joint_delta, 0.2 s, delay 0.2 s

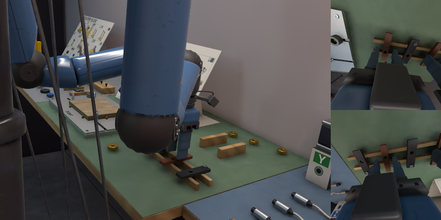R joints -18 -13 117 0 -104 -137, 336 -129 49, 0 1 -100, 41 91 0, 38. L joints -33 4 99 0 -103 9, 398 8 49, 0 0 -100, -41 -91 0, 38. Torso joints 782. Base. Camera -398 -516 429, 82 48 -31, 53 -85 8

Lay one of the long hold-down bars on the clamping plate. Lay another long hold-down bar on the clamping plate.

R500498472500532500500 L500499472500529500500 B500500500
